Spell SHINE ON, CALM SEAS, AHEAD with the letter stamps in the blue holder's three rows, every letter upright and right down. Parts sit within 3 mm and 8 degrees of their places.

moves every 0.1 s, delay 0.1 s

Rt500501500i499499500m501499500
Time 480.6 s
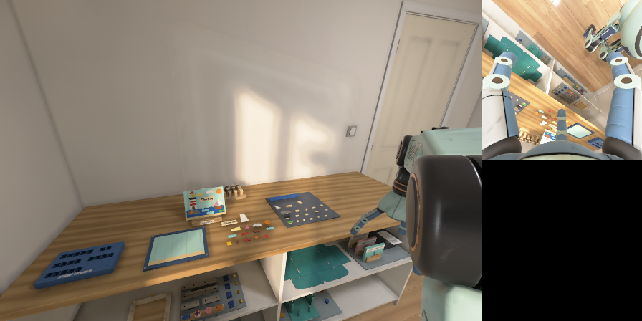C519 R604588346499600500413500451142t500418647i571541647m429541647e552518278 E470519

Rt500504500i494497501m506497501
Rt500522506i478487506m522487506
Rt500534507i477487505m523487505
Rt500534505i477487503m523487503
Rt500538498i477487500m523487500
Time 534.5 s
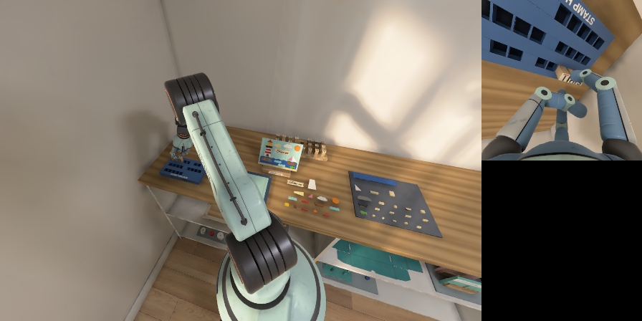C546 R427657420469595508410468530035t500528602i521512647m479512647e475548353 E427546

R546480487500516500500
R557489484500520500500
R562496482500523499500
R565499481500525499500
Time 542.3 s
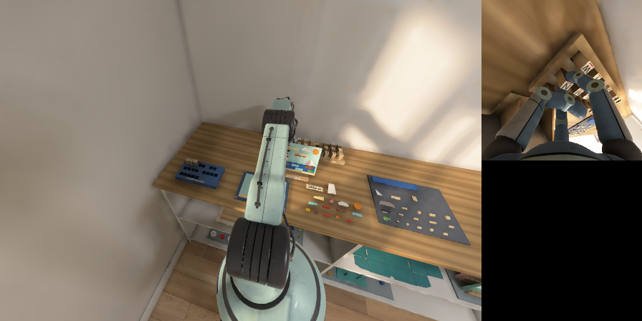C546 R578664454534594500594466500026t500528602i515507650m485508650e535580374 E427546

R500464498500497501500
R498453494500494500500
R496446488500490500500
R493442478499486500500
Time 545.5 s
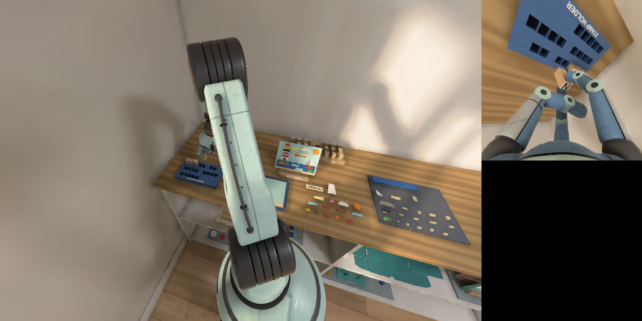C546 R458647411469595507407468519026t500528602i515507650m485508650e492529344 E427546

R488500504500495501500
hold
hold
hold
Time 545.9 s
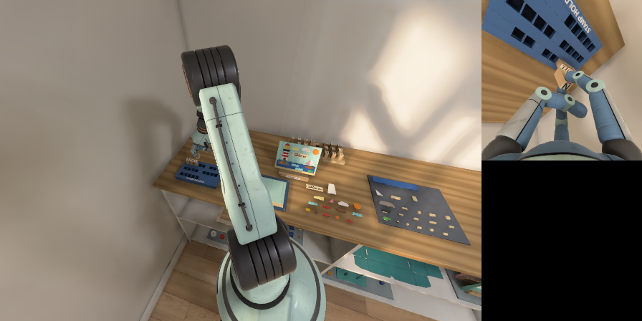C546 R452647413468595504406467511026t500528602i515507650m485508650e489532347 E427546

hold
R500503500500502501500
R500507500499504501500
R500513500499507501500
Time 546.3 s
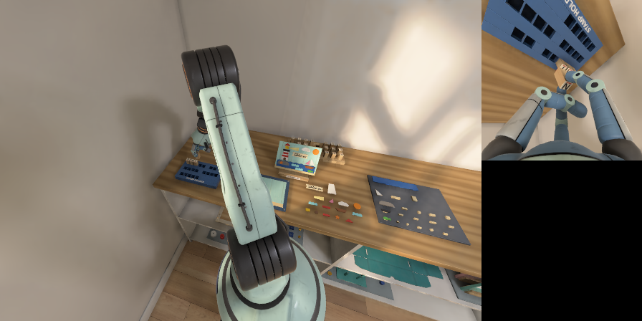C546 R452648413467594505407466513026t500528602i515507650m485508650e489533347 E427546

R500518500499508501500
R500522500499506501500
R500523500
R500519500
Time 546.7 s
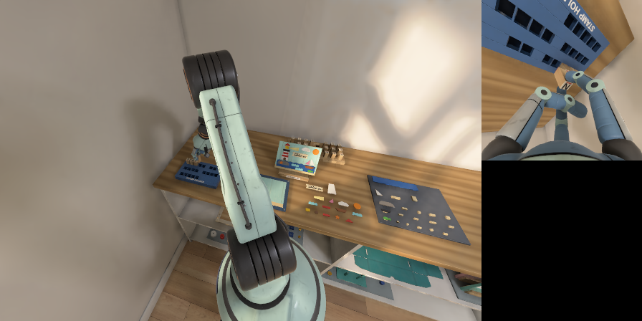C546 R452655413466594506409466522026t500529602i515507650m485508650e488536350 E427546

R500514500
R500507500
hold
hold
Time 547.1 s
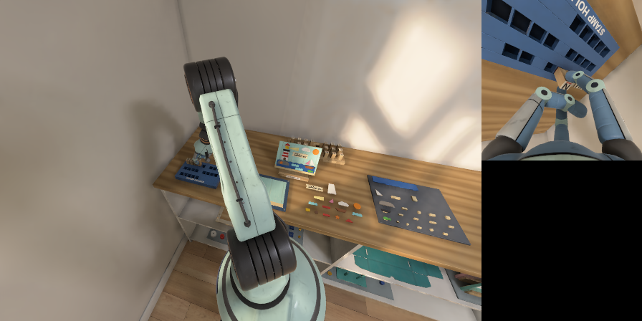C546 R452661413466594506409466522026t500528603i515507650m485508650e488539352 E427546

hold
R500502500
R500504501499500499500
R500506501
R500506501
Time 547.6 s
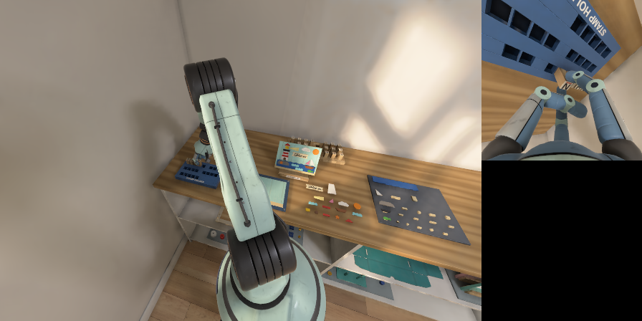C546 R452663413467594506408466522026t500528602i515507650m485508650e487540353 E427546

R500506500
R500505500
hold
hold
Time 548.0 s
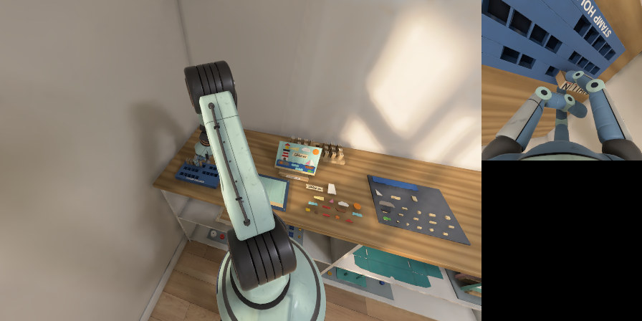C546 R452665413467594506408467522026t500528602i515507650m485508650e487541354 E427546

hold
hold
Ri504503500m496503500
Ri507504500m493504500
Ri509505500m491505500
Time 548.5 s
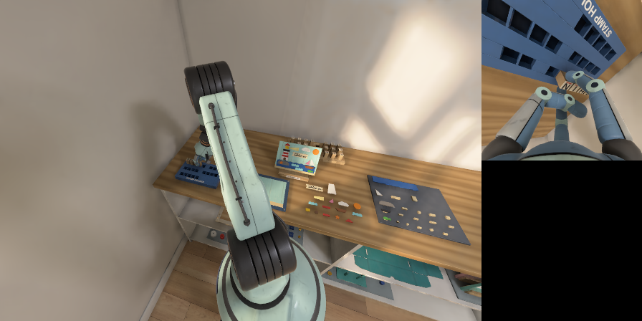C546 R452665413467594506408467522027t500528603i516507650m484509650e487541354 E427546

Ri505503500m495503500
Ri501501498m499501498
Rm502499497
Ri499501497
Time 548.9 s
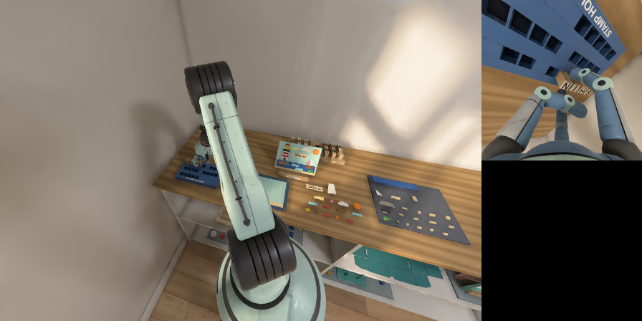C546 R452665413467594506408467522037t500529602i522511650m477513650e487541354 E427546

hold
hold
Rm499501499
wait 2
R500495500
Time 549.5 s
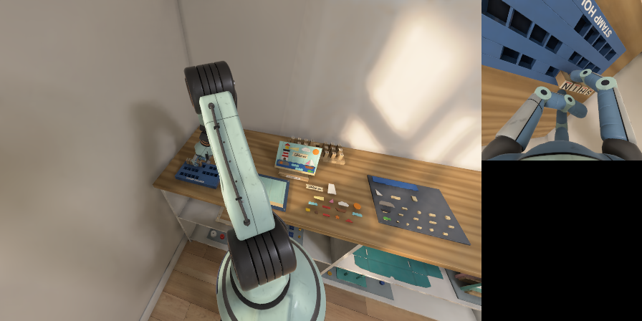C546 R452665413467594506408467522036t500529602i521512647m479512647e487541354 E427546

R501488499
R504477499500502500500
R510469498500505500500
R526471492500510500500
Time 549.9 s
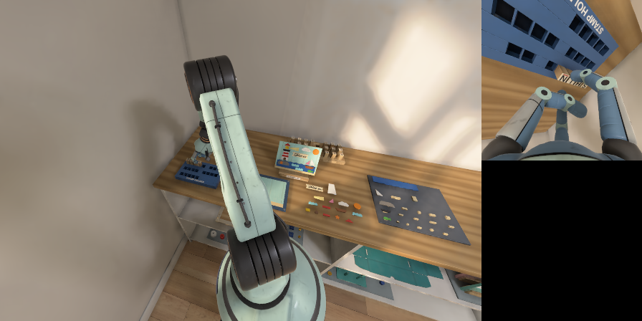C546 R453658413467594506409466524036t500528602i521512647m478513647e488538352 E427546

R542480487500515501500
R554488484500520501500
R561495482500523500500
R562499481500525500500
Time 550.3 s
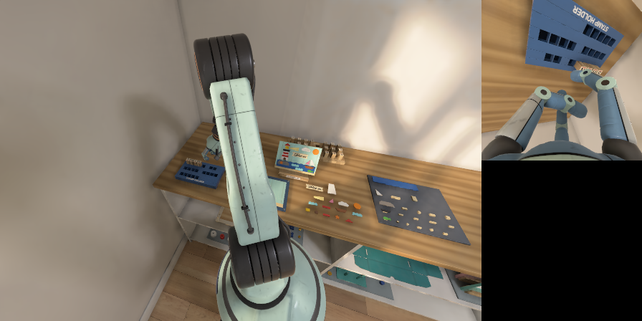C546 R472650407468594515418465546036t500529602i521512647m478513647e496527343 E427546

R563501481500527500500
R563501481500529500500
R562501481500531500500
R563501481501532499500
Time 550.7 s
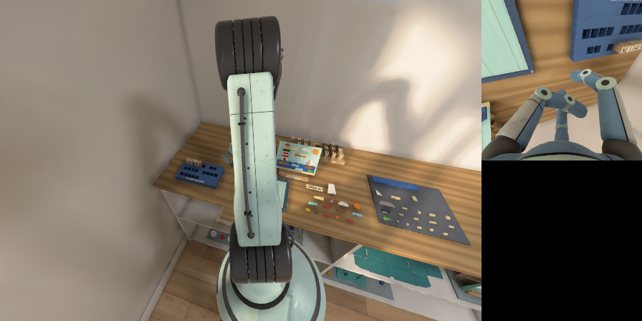C546 R500650399476593527444464575036t500528602i521512647m478513647e507520336 E427546

R563501481501533499500
R562501481500534499500
R562501482500534499500
R561501482501535499500
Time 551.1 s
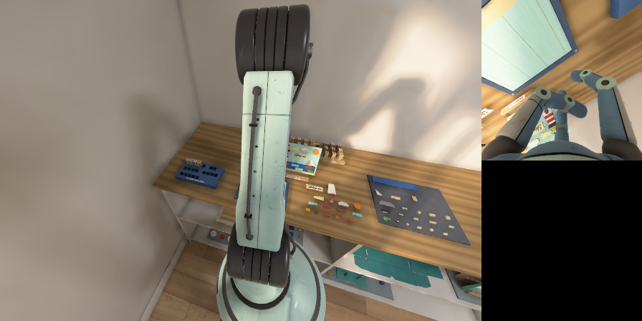C546 R531650390495593537493463593036t500528602i521512647m478513647e518516329 E427546

R562501482501536499500
R562500483500536499500
R561499484500535498500
R559498487500533498500
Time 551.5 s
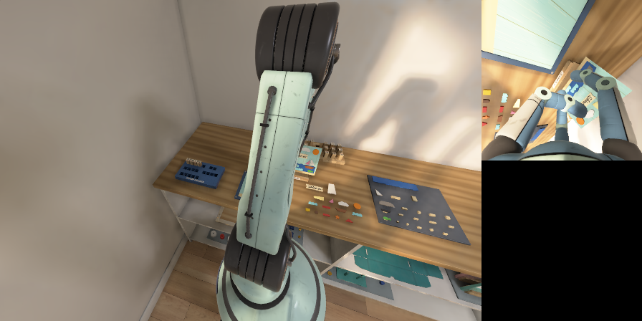C546 R558650382515593535541462583036t500529602i521512647m478513647e526515327 E427546

R544498492501524498500
R523498498500513499500
R507498501500504499500
hold
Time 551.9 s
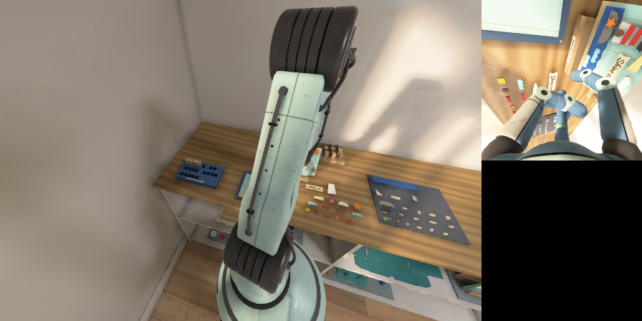C546 R570650380523592531558461571036t500528602i521512647m478513647e530516327 E427546

hold
hold
hold
B499500500
B490500500
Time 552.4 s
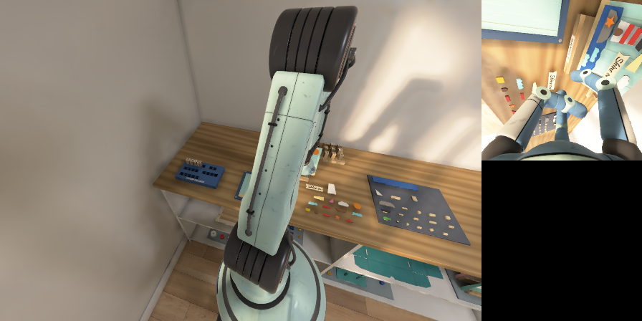C546 R570649380524592531558461571036t500528602i521512647m478513647e530516327 E427546

B475501500
B461501500
B452501500
B452501500
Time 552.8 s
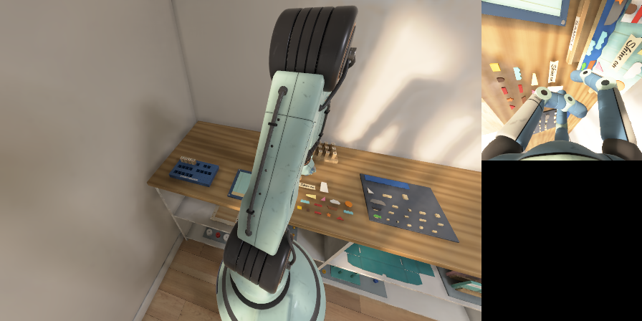C546 R570649380524592531558461571036t500528602i521512647m478513647e530516327 E427546

B460501500
B476500500
hold
hold
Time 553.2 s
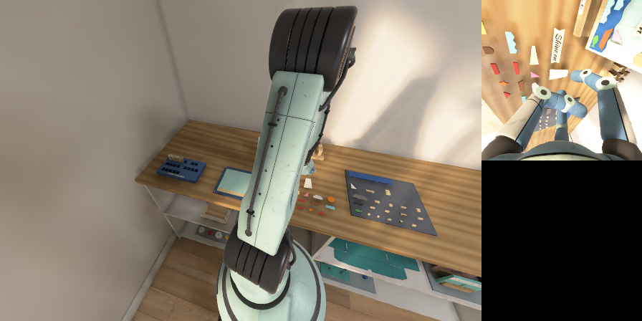C546 R569649380523592531558461571036t500528602i521512647m478513647e528516328 E426546

hold
hold
hold
hold
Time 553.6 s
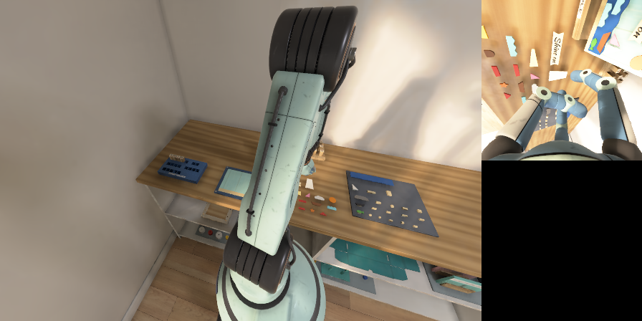C546 R570649380524592531558461571036t500528602i521512647m478513647e530516327 E427546

hold
hold
hold
hold
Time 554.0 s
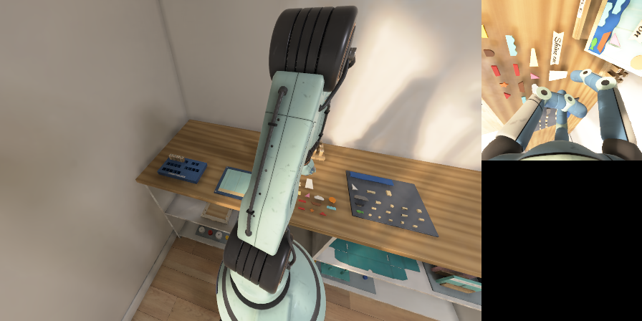C546 R570649380524592531558461571036t500528602i521512647m478513647e530516327 E427546

R503500504501501501500
R506500509503502502500
R512501516505504504500
R518501523507506506500
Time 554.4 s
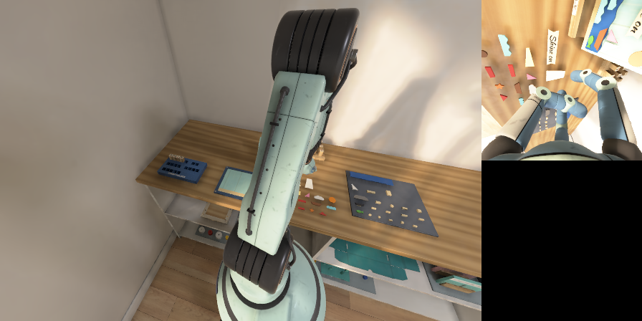C546 R572649383523591533560460569036t500528602i521512647m478513647e531517328 E427546

R524500531509508510500
R527499536509509514500
R529500539506509515500
R530500539503509515500
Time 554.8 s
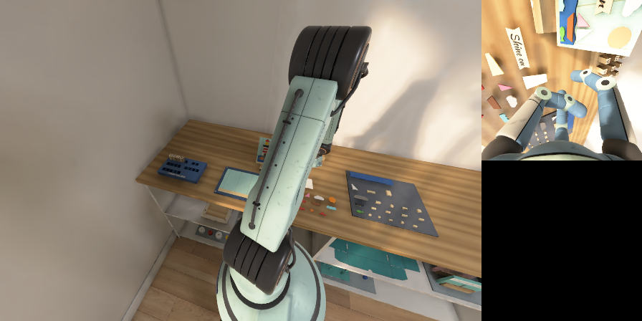C546 R582650397512590542575464556036t500528602i521512647m478513647e540522332 E427546

R529500538499510513500
R528500539494510510500
R528500540489510506500
R529500542486513498500
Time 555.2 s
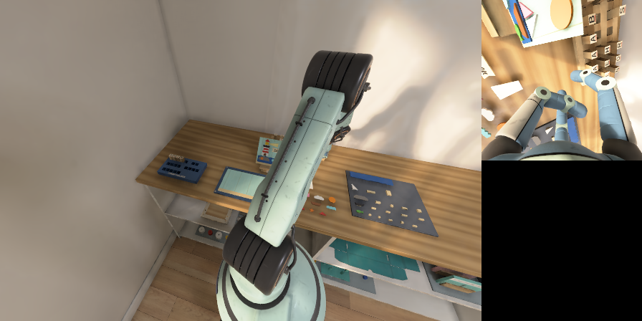C546 R594650414502593536587481546036t500529602i521512647m478513647e550532341 E427546

R530500545485516490500
R530500547487519483500
R530501546491521478500
R525500540496520477500
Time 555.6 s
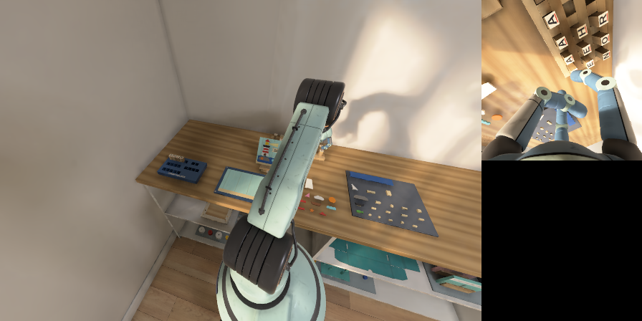C546 R610651434527596510593471525036t500528602i521512647m478513647e552557360 E427546

R519500532501516480500
R513500522503510486500
R508500514503505491500
R504500508502502495500
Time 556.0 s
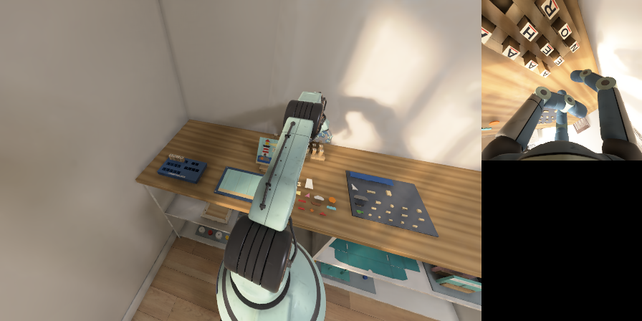C546 R617650444547588504588453509036t500528602i521512647m478513647e551570366 E427546

R501500503
hold
hold
R500505501
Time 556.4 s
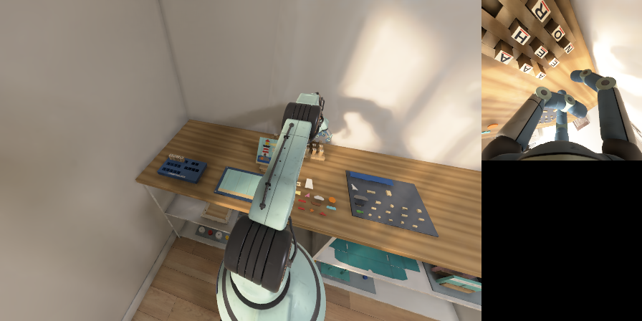C546 R617650445550587504586450508036t500528602i521512647m478513647e550572367 E427546

R500511502
R500519502
R500526502
R500527501
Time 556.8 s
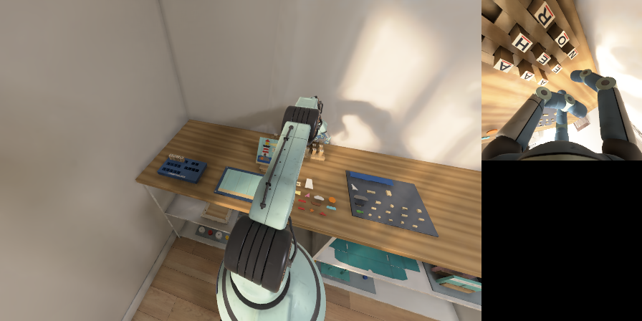C546 R617656446550587505586450508036t500528602i521512647m478513647e550576368 E427546

R500524500
R500517500501500500500
R500512500
R500507500
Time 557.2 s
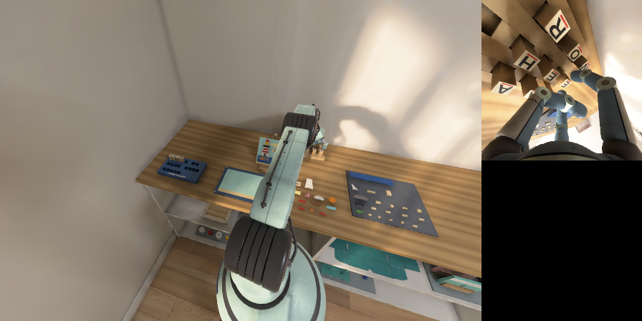C546 R618666446550587505586450507036t500529602i521512647m478513647e551582369 E427546

hold
hold
hold
Ri496498501m504498501
hold
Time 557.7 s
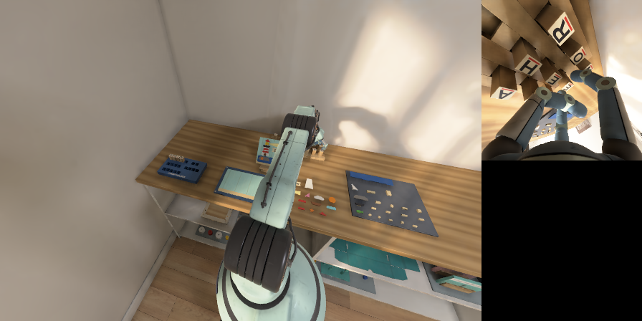C546 R618667446550587505586450507036t500528602i521512647m478513647e551583369 E427546

hold
Ri496498501m504498501
Ri496498500m504498500
Ri496498500m504498500
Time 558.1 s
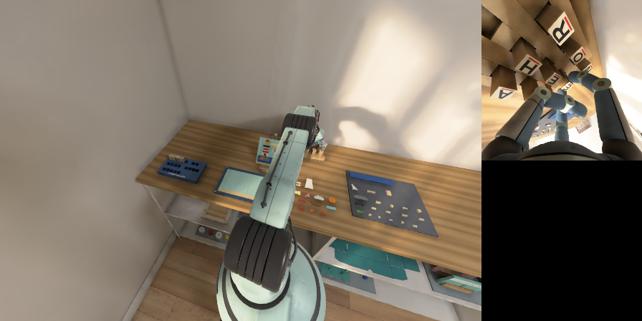C546 R618667446550587505586450507030t500528602i517510648m482511648e551583369 E427546

Ri496498500m503498500
Ri497498500m503498500
Ri497498500
Ri496497500m504498500
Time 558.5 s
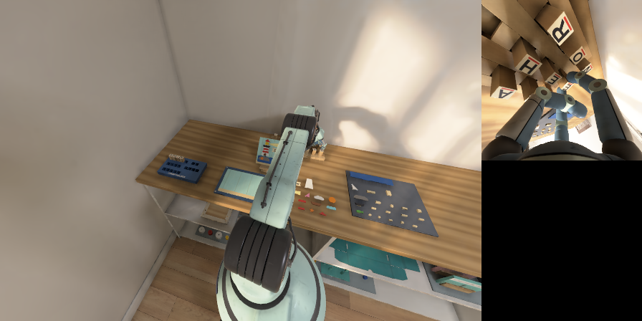C546 R618667446550587505586450507027t500529602i516509650m484509649e551583369 E427546

hold
Rm504499500
R500499500m506499499
R500495500
R500488500
R499475500500499500500
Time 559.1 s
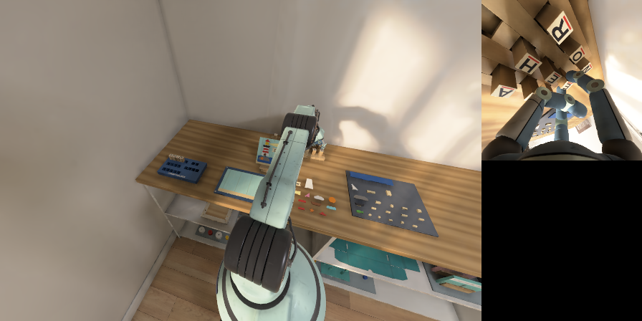C546 R618666446550587505586450507026t500528602i516507651m485508650e551582369 E427546

R496465501499497501500
R480465504497492503500
R462470507496486505500
R447481510494480506500
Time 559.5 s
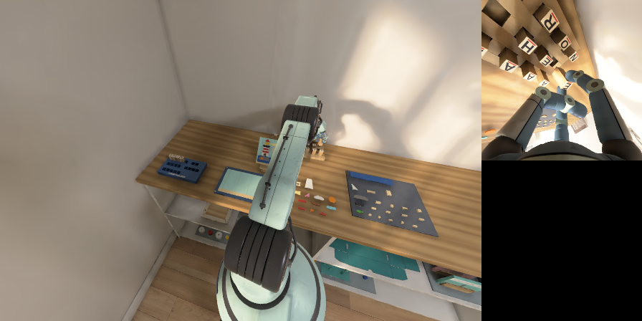C546 R614653447548588507587452514026t500528602i516507651m485508650e549572368 E427546

R438489512492476507500
R435496512492474507500
R436498512494472507500
R436498512495471507500
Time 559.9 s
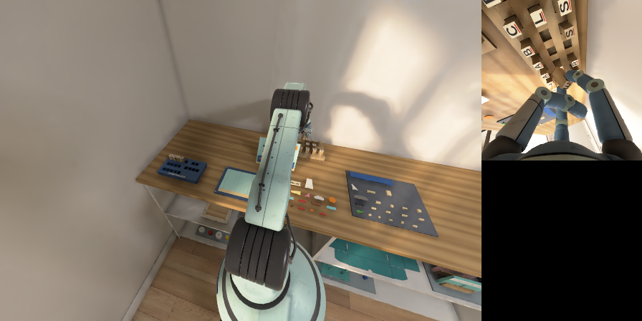C546 R588647452536592512580462547026t500528602i516507651m485508650e538561367 E427546

R435498512495470507500
R435499512496469507500
R436499513498468507500
R436499513500468506500
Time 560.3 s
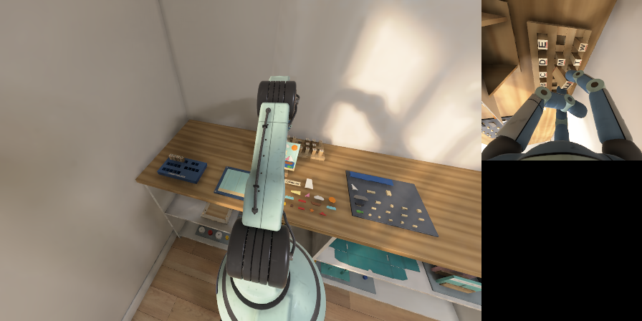C546 R559647457520596519553473580026t500528602i516506651m485508650e528555367 E427546

R435499512501467506500
R437502509501467506500
R437505506502467505500
R438505493501468505500
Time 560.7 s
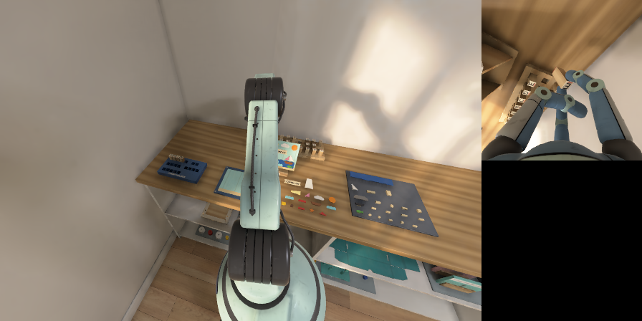C546 R531646462501597524511476596026t500529602i516506651m485508650e519554367 E427546

R439503480500468505500
R441502473500469505500
R441502470501470505500
R442501471502471506500
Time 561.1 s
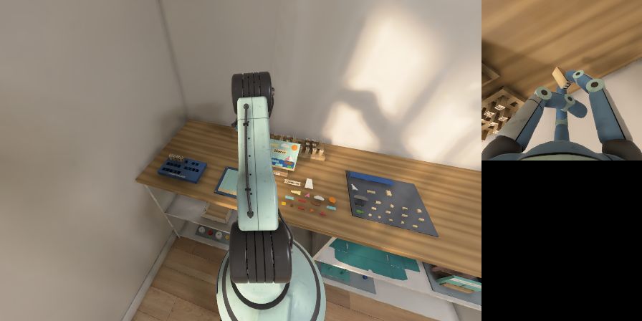C546 R500648454482596521462473588026t500528602i516506651m485508650e508547363 E427546

R441500470503471506500
R441500470504472505500
R442500470505473505500
R442500470506473505500
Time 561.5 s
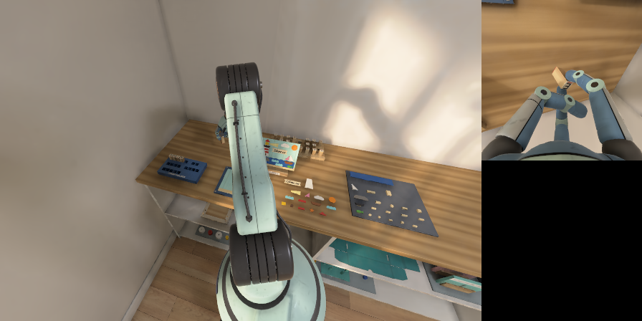C546 R477648442468593516434466567026t500529602i516506651m485508650e502543359 E427546

R442501470506474505500
R442501471506476504500
R444501472506478504500
R453500476505482504500
